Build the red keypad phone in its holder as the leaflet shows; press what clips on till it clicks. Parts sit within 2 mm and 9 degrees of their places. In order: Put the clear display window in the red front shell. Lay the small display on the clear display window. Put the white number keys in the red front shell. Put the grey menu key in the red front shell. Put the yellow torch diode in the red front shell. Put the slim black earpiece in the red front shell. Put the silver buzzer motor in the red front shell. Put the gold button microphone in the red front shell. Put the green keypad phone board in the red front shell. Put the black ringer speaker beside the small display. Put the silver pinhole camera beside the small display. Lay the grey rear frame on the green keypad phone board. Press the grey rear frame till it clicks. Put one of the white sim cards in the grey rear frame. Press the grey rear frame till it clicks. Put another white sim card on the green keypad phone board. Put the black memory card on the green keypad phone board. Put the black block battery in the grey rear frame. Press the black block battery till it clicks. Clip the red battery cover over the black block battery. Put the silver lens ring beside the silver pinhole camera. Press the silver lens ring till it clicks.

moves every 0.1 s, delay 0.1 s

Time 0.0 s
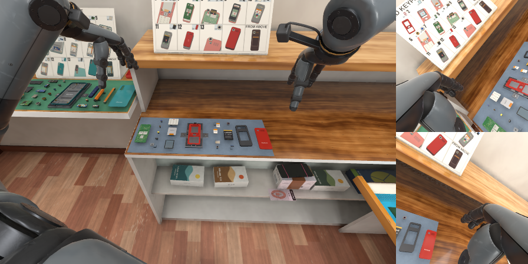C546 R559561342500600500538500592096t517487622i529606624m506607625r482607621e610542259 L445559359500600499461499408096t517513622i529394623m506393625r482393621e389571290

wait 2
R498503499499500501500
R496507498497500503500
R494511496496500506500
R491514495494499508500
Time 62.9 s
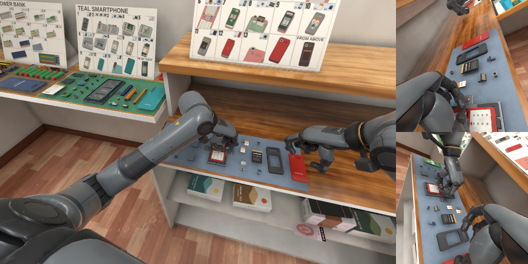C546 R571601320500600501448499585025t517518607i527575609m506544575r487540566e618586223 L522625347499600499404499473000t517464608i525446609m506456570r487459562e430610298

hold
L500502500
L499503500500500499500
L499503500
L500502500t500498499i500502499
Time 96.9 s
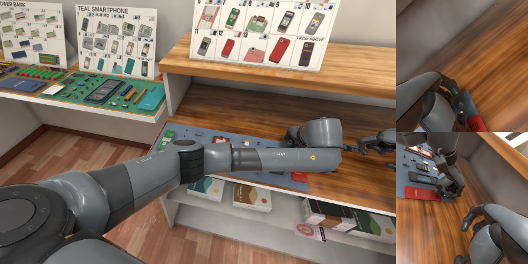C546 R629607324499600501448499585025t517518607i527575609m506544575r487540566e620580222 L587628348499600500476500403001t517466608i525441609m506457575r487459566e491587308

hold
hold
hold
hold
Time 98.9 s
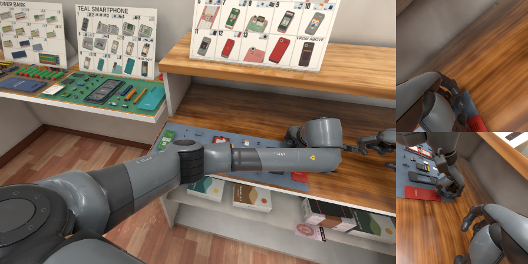C546 R629607324499600501448499585025t517518607i527575609m506544575r487540566e620580222 L587628348499600500476500403001t517466608i525441609m506457575r487459566e491587308

L499500503
L497500505
L498501504
L499503501
hold
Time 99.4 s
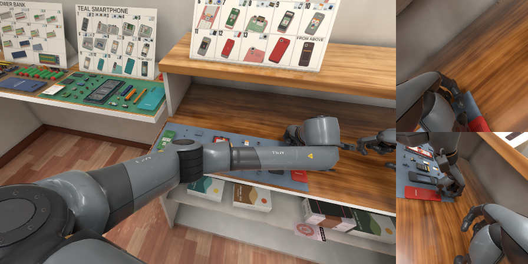C546 R629607324500600501448499585025t517518607i527575609m506544575r487540566e621580222 L586629350499600500476500403001t517466608i525441609m506457575r487459566e491587309

hold
hold
Lt500495500i500506500
hold
Li500506499
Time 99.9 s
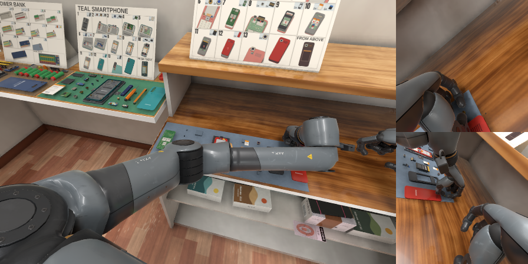C546 R629607324499600501448499585025t517518607i527575609m506544575r487540566e620580222 L586629349499600500476500403000t517464608i525444610m506457575r487459566e491587309

Lt500496500i500505499
Lt500501499i500502499
Lt501499498i500503498m500500498r500500498
Lt501498498m500500497r500500497
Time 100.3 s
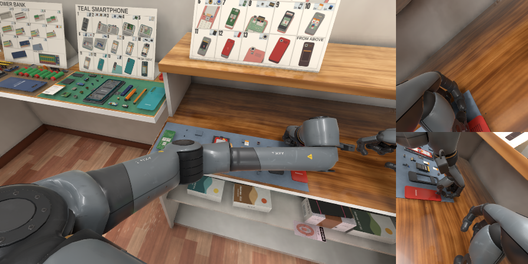C546 R629607324499600501448499585025t517518607i527575609m506544575r487540566e620580222 L586629350499600500476500403000t517463608i524447610m506457575r487459566e491587309

Lt501496499i500503499
Lm500500497r500500497
L500499500m500500497r500500497
L500498500499500500500i500503498m500500497
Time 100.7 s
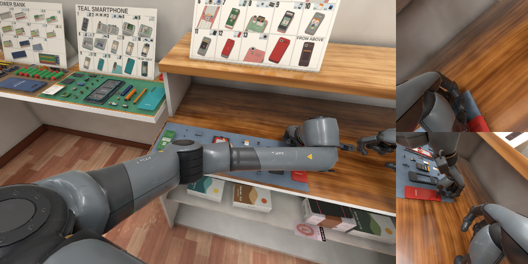C546 R629607324499600501448499585025t517518607i527575609m506544575r487540566e620580222 L586629350499600500476500403000t517463608i524447610m506457571r487459563e491587309

L500496499
L499496498
L498497495
L497498492
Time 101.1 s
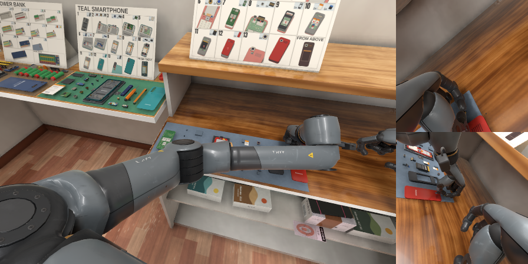C546 R629607324499600501448499585025t517518607i527575609m506544575r487540566e620580222 L586628349499600499476499403000t517463608i524447610m506457569r487459561e490588309

L497499490
L498501492
L499501495
L499501497
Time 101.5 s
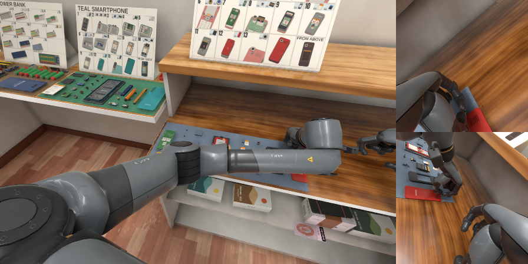C546 R629607324499600501448499585025t517518607i527575609m506544575r487540566e621580222 L585628345499600499476499403000t517463608i524447610m506457569r487459561e489589309

hold
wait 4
L500500500
L500501500
Lt500498499i500502499
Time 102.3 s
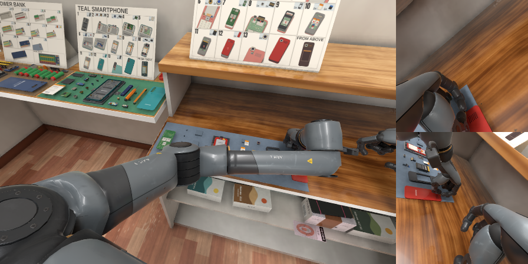C546 R629607324499600501448499585025t517518607i527575609m506544575r487540566e620580222 L585628345499600499476499403000t517463608i524447610m506457569r487459561e489589308

Lt500499500i500501500
Lt500501500i500499500
Lt500502500i500498500
Lt500503500i500497500
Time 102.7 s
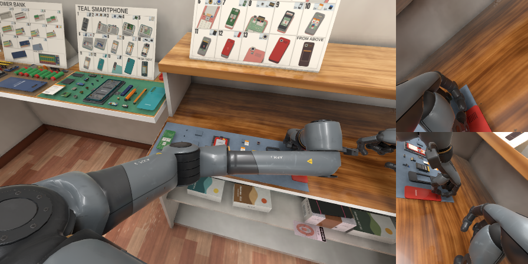C546 R629607324499600501448499585025t517518607i527575609m506544575r487540566e620580222 L585628345499600499476499403000t517463608i524447610m506457569r487459561e489589308

Li500495500m500500502r500500502
Lt500501500m500500504r500500504
Lt500500499i500498499m500500505r500500504
Lr500500503
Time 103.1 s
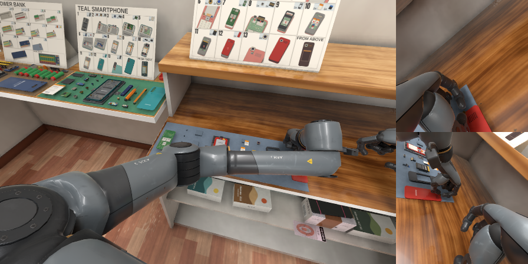C546 R629607324499600501448499585025t517518607i527575609m506544575r487540566e620580222 L585628345499600499476499403000t517466608i525442610m506457571r487460564e489589308

L500500501m500500502r500500502
L501500502
L502500502
L501499502m500499501
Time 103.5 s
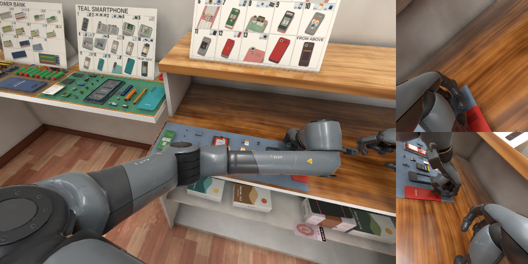C546 R629607324499600501448499585025t517518607i527575609m506544575r487540566e620580222 L585628345499600499476499403000t517465607i525442609m506457574r487460566e489589308

L501499502
L500500502
L499500501
L498500501
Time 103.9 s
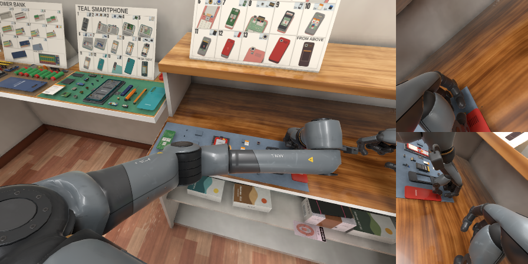C546 R629607324499600501448499585025t517518607i527575609m506544575r487540566e620580222 L585628346499600499476499403000t517465607i525442609m506456575r487459566e490589308

L498500501
L497500501
hold
hold
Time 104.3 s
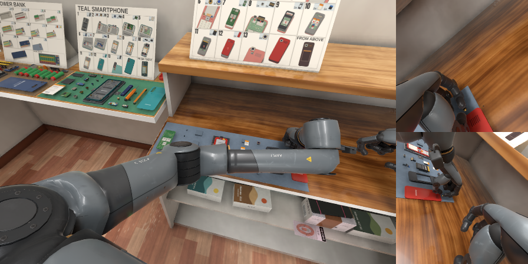C546 R629607324499600501448499585025t517518607i527575609m506544575r487540566e620580222 L584628346499600499476499403000t517465607i525442609m506456575r487459566e489589309

hold
hold
hold
hold
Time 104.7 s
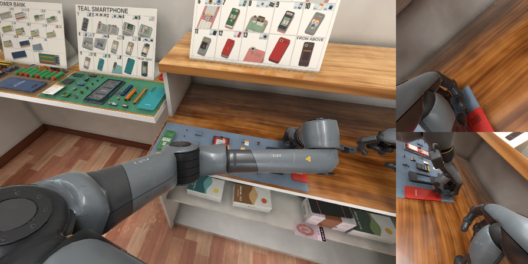C546 R629607324499600501448499585025t517518607i527575609m506544575r487540566e620580222 L584628347499600499476499403000t517465607i525442609m506456575r487459566e489589309

hold
hold
hold
hold
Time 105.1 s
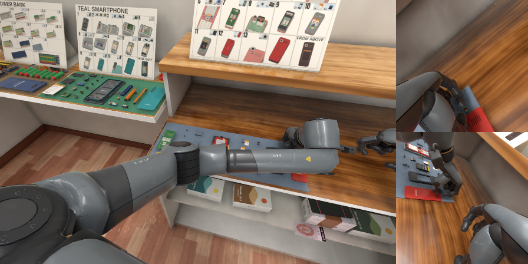C546 R629607324499600501448499585025t517518607i527575609m506544575r487540566e620580222 L584628347499600499476499403000t517465607i525442609m506456575r487459566e489589309

hold
hold
hold
hold
